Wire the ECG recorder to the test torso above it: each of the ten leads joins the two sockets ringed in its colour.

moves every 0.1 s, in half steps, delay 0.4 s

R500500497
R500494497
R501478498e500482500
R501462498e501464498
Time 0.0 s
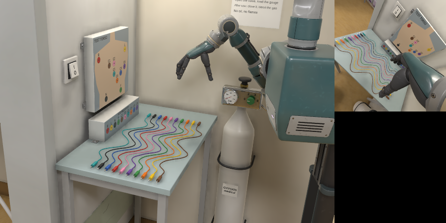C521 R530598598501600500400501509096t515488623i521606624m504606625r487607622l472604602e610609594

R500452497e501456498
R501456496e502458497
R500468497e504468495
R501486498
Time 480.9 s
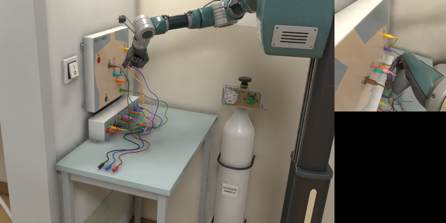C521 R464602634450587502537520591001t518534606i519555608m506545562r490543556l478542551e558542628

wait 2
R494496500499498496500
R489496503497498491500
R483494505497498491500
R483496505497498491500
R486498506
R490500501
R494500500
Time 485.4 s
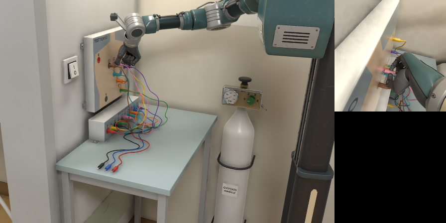C521 R456600637449586504540520590000t516537606i518557609m506545563r490543556l478542551e550545624

hold
hold
hold
R496496499500500500500
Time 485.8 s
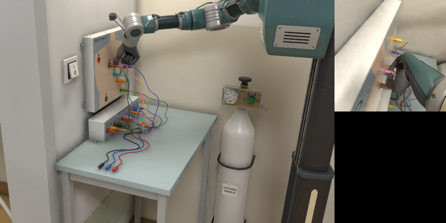C521 R455600637449586504540520589000t516537606i518557609m506545563r490543556l478542551e549545624

R506498497t505520487i505477484e508490509
R507498496t502507496i502491496
Rt500499500i500501500
hold
Rt499498500i499502500
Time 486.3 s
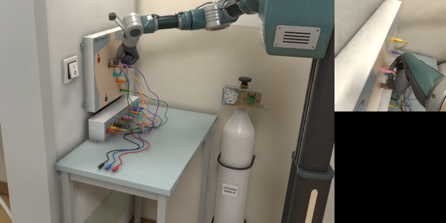C521 R455600637449586504540520589000t515538605i518558609m506545563r490543556l478542551e549545624

R503500497t500498500i500502500
Rt500494500i499506499m500500502r500499502l500499501
Rt501493501i499507498m500499505l500500503
Rt502496501i500504499m500500506r500499505l500499504
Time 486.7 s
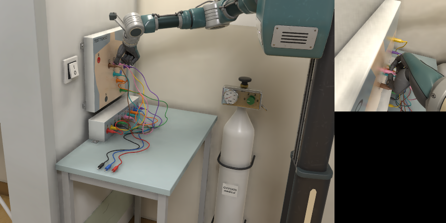C521 R455600637449586504540520589001t515536606i518559609m506545563r490543556l478542551e549544625

R503498497t502498501m500500506r500499504l501498506
Ri500499500m500500505r500497504
R509496494m500499504r500499505l500500502
R518492493i500499500m500499503l500500502
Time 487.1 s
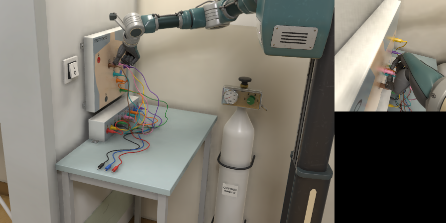C521 R455600637449586504540520589010t515530606i517566608m506544567r490542558l478542553e550544625

R530488490r500501503
R538484488l501499502
R543490483501498499500
R548496478
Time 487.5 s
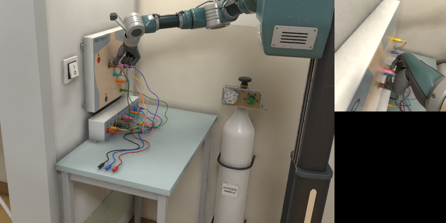C521 R456600637449586504540520589011t517529607i517565608m506544573r490540564l478540558e550544625

R561502465500494500500
R577506456500490500500
R587512443501484499500
R587516432503480497500
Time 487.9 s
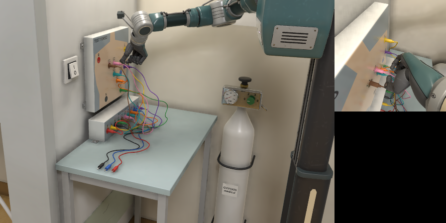C521 R464598634449586504540519590010t517529607i518565608m506543574r490540566l479539560e556542628

R576522420503474497500e541480510
R562528414503468497500e530484507
R545532414503464497500
R533532417503462497500
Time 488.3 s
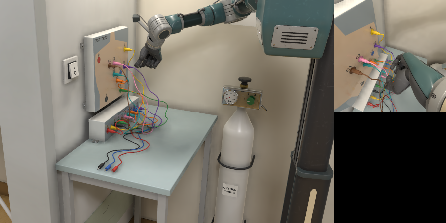C521 R479600625450586501532518593010t517529607i518565608m506543574r490540566l479539560e567539631

R521534418504462499500
R511534422504462499500
R504534424503462497500
R501532426503462497500
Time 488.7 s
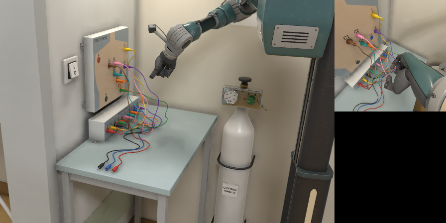C521 R491606608452587492510515598010t517529607i518565608m506543574r490540566l479539560e573536633

R498532426504460499500
R495532429504460499500t500497500i499503500
R491532431504462499500t500492500i499508499e479526487
R488532431504462499500t498487501i498513500e475524486
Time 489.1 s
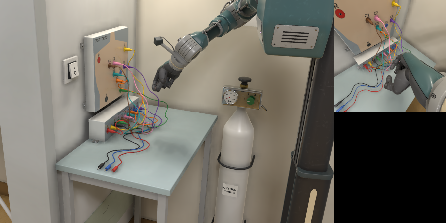C521 R492613592458589482483512598010t517529607i518565608m506543574r490540566l479539560e572542631

R485530431504462499500t497484508i498516508e473524484
R484528435504462499500t498485514i498517517
R482528436504462499500t500488514
R481528438504462499500
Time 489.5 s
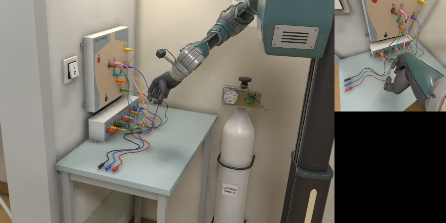C521 R491620577466590473457510590018t517523607i517571608m506543574r490540566l479539560e568549628

R478526440504462499500
R475524443504462499500
R471524445504460499500
R468524447504460499500e456504481
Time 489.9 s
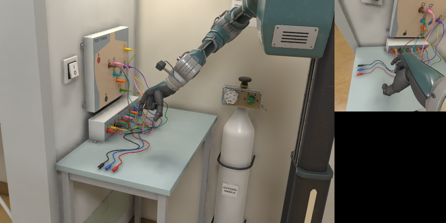C521 R488627564476592468434509575047t515505622i514590624m506543574r490540566l479539560e562554624

R465526450504462499500
R461528452504464499500
R461534454503466497500
R462540461503470497500
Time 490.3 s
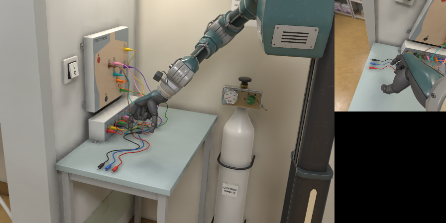C521 R482633552487593465416508554047t515504624i514590625m506543574r490540566l479539560e555559619

R471542473503480500500
R480540483503488500500
R493532490
R500520494500498500500
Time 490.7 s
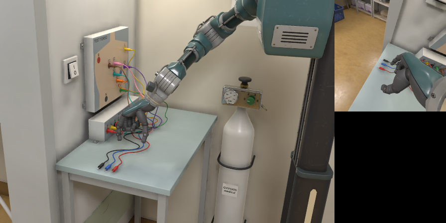C521 R474640543498594465405509531047t515504624i514590625m506543574r490540566l479539560e545560614

R501510499
R501504499
hold
hold
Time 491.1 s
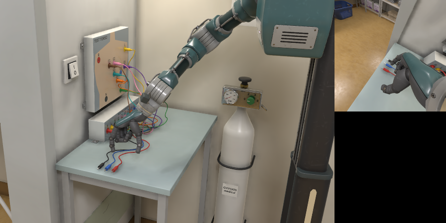C521 R471647540501594466403510523047t515504624i514590625m506543574r490540566l479539560e540563608

hold
R499500507500506500500
R496500518501514501500e504500504
R491502531501522501500e507502504
R488502539501528501500e511506503
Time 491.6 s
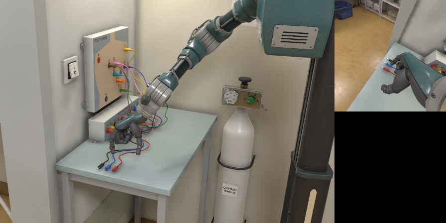C521 R471648540501594466403509523047t515504624i514590625m506543574r490540566l479539560e541564608

R487504547501534501500e514510500
R485506548503536503500e513510499
R484504549503536503500
R485506548503538503500
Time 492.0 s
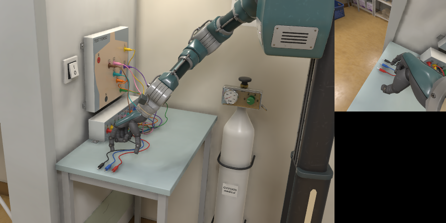C521 R469649545497594467406509534047t515504624i514590625m506543574r490540566l479539560e541564608

R484504549504538501500
R485504548503536500500
R484504549501536501500
R484506549503536503500e496506493
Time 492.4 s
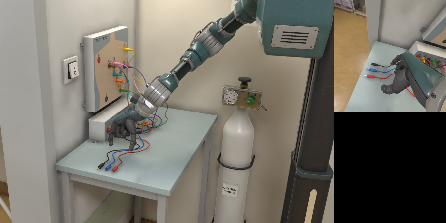C521 R465650556487595470418506556047t515504624i514590625m506543574r490540566l479539560e544566608

R484506549503538503500
R484504549503536503500t500501499i501497496
R485504548503536500500t500506493i501491487
R484504549503536500500t500512484i501489484
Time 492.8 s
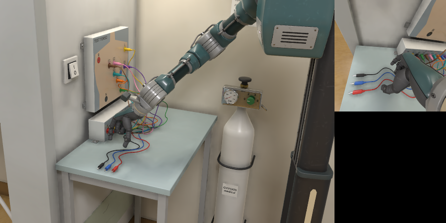C521 R462651566479595476435505576047t515504624i514590625m506543574r490540566l479539560e545568607

R483504548503538503500t500510485i501490488
R484504549503538503500t501509490i501497495
R483504548503536503500t500502497i500497499e478502480
R483504548503536500500t500503499i500497500
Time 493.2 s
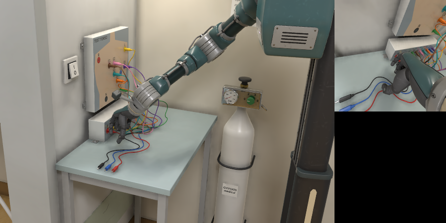C521 R458652577473595485457502590038t516509619i515582616m506543574r490540566l479539560e544570604

R484504544503532500500t500504499i500495499m500500499r500500499l500500499
R487502538501528501500t500501500i500499500m500500501r499500500l500500499
R490500530503522503500t501503499i501496499m500500499r500500499
R491498525503518503500t501499500i500503501m500500501r500500501l500500501
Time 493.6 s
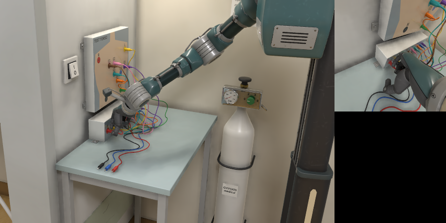C521 R454653588468594494482500598025t516519607i516575608m506543574r490540566l479539560e541572600

R490498521501512501500t500499500i499505501
R491498517500506500500i499508502
R491498514501502499500i499509502
Ri499510502
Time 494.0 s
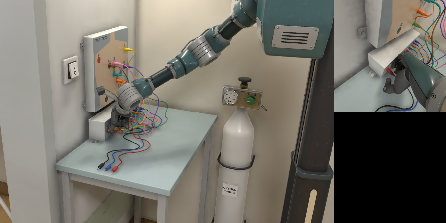C521 R452654595466594502502499600018t517522606i517568606m506543574r490540565l479539559e537573596

R493498513500498500500i498511502
Ri498511502
Ri498512502
hold
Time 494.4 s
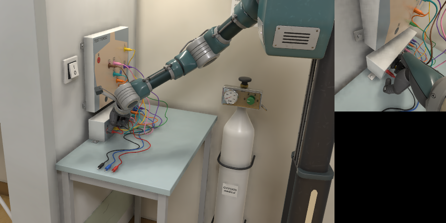C521 R452654596467594504508498600020t516520606i517568606m506543575r490540566l479539560e536573594

R494496511i498512502
R504492499500494500500
R513486482500490500500i498512501
R525482456499480499500
R532480435499470499500i500499500e522494528
R533480431499464499500i501492499
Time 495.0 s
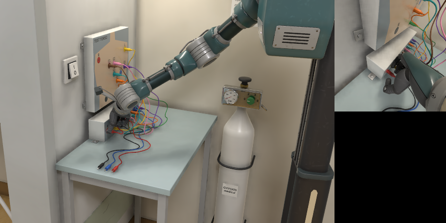C521 R452654596466594504508498600022t516520606i517571607m506543575r490540566l479539560e535573593

R527482437497462497500t499494502i500497500
R522486442497462497500t499489509i500506509
R519486448499462499500t499487514i499513517
R519488451499462499500t502489514i500508514
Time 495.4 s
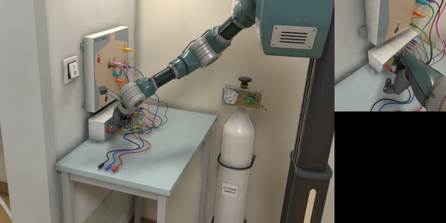C521 R455651590466594500497499600027t516520606i515582609m506543575r490540566l479539560e539573598

R519488454499462499500t500495508i500504506
R517488452497462497500i500500501e507482521
R517490452496462499500t499500501e504482521
R515490455497462500500i500499499
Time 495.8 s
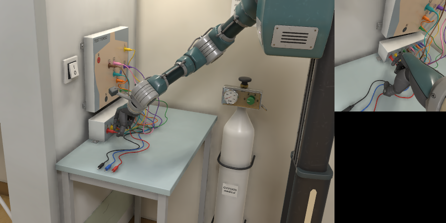C521 R460648577469595490470500595040t515510615i515587619m506543575r490540566l479539560e543571603

R515494455499462499500
R513496453499462499500
R513498453499464499500
R513498453499464499500
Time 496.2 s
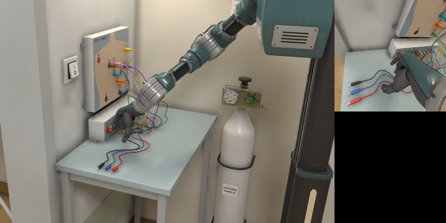C521 R463646567475595481446503584047t516505624i515590625m506543575r490540566l479539560e545569607

R512500452497462497500
R510502453497462497500e487486504
R510506453497462500500e484486501
R509506455497466500500
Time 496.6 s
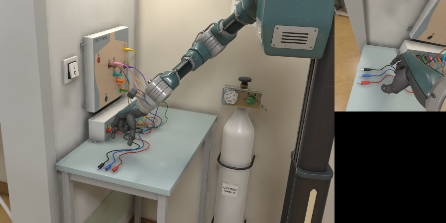C521 R466646558482595474425504566047t515504624i515589624m506543575r490540566l479539560e546567609

R509508460499470499500
R506504469499476499500
R504504476499482499500
R503502483500490500500
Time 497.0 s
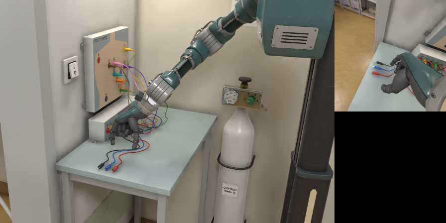C521 R468647548492595469410507544047t515504624i515589624m506543575r490540566l479539560e543565609

R503502489500494500500
R504502493500496500500
hold
R501498496
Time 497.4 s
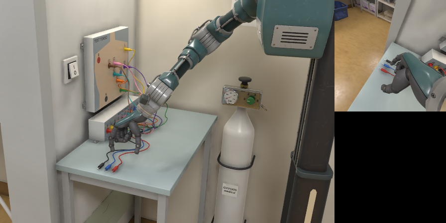C521 R470648542499594467404508527047t515504624i515589624m506543575r490540566l479539560e541564608

hold
hold
hold
R501506499
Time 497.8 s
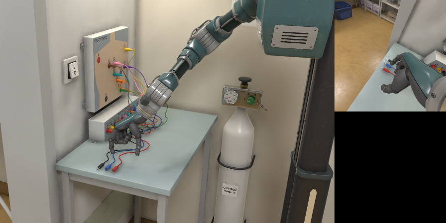C521 R470648540500594467403508524047t515504624i515589624m506543575r490540566l479539560e540564608

R501516499
R503526497500498500500
R503532497
R503536500
R503538500
R501532499
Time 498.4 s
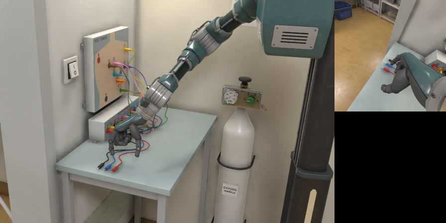C521 R470651540500594466403508524047t515504624i515589624m506543575r490540566l479539560e540565607

R503524497
R501512499e493500496
R501508499e492496497
Re496498499
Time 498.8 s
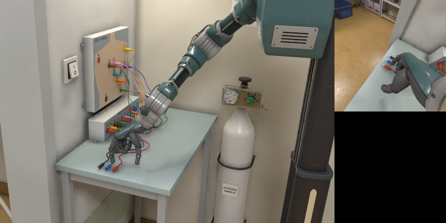C521 R470658540501594466403509523047t515504624i515589624m506543575r490540566l479539560e541568604

hold
hold
Rt500501498i500498496
Rt500504498i500497500
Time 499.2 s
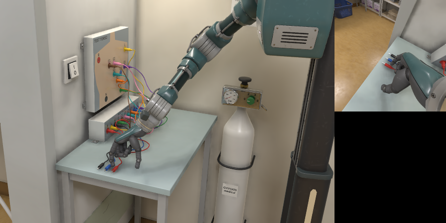C521 R470661540500594466403508523047t515504624i515589624m506543575r490540566l479539560e540569603

R501500499t500513500i501488500m500500498r500500498l500500498
Rt500501497i500500498m500501500r500500499l500500499
R503500497t500502501i500496499m500500499
Rt500500501i500499499m500500498r500500499l501500499
Rt500505499i501494498m500500497r500500497l501500498
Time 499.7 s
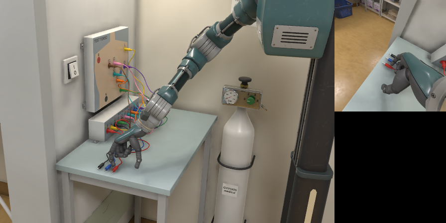C521 R470661540500594466403508523044t516506622i515587622m506543575r490540566l479539560e540569603

R501504496t500498494i500502494m500500501r500500501l500500501
R500508494t499496493i499503492
R500512494501498501500t499496494i499502492
R501512496501500504500t500503491i500498492
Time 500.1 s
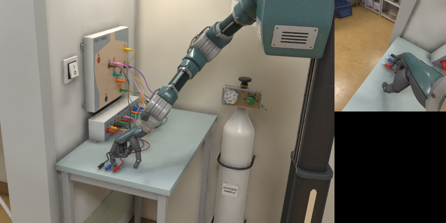C521 R471661540500594466403508523037t515511623i515581622m506544573r490540565l479539559e541569603

R503512494500500506500t501505491i501497494
R501512493501500507500t500506498i501495499
R500510494501500507500t500509499i501491498m500500498r500500498l501500498
R503510494503500506500t500508499i501492498m500500497r500500497l501500497
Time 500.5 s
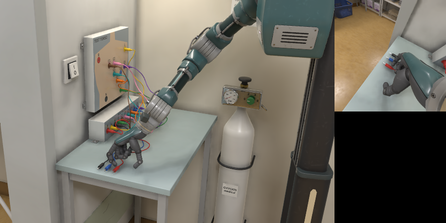C521 R470663540500594467403508522037t515510616i515581613m506543574r490540566l478539560e540570601

R501506496503500506500t501508495i501493497m500500497r500500497
R500504497503500506500t500495498i500501501m500500502r500500502l500500502
Rt501498499
Rr500500502l500500502
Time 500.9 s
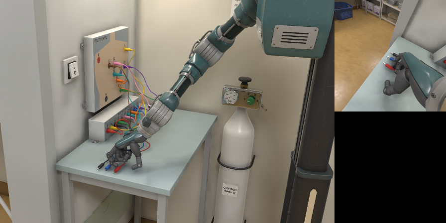C521 R470665539496594467403504522027t515517610i516575608m506544574r490540566l479539559e543574599

hold
Rt500504500i500495500
Rt500505500
hold
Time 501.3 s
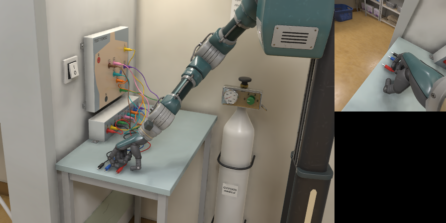C521 R470667539493595469402500522023t516519607i517571608m506543573r490540566l479539559e544575598

Rt500503500
Rt500502498i501496498m500500499l500500499
Rt501507497i502490496m500500497r500500497l500500497
Rt501500500i500501500m500500501r499500500l500500501
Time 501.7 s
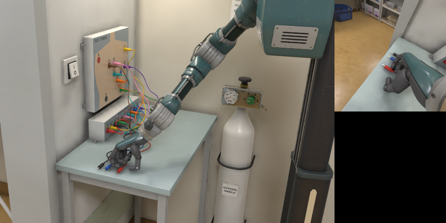C521 R470666539493595469402500522016t517524607i517568608m506544574r490540566l479539560e544575598

Rr500500501l500500501
Rm500500502
hold
hold
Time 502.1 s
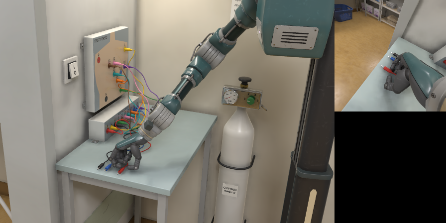C521 R470666539493595469402500522008t517530605i518561605m506544572r490540564l479539558e544575598

R501500496499500501500
R502500490
R500500489
R500502492
R501504496
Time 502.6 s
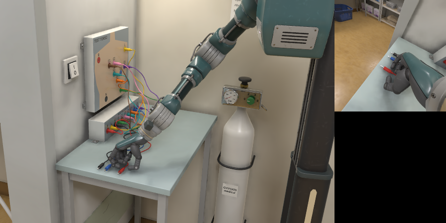C521 R470666539493595469402500522013t518527606i517567607m506543574r490540566l478539559e544575598

R503506497
R501506499
R501506499
R501506499
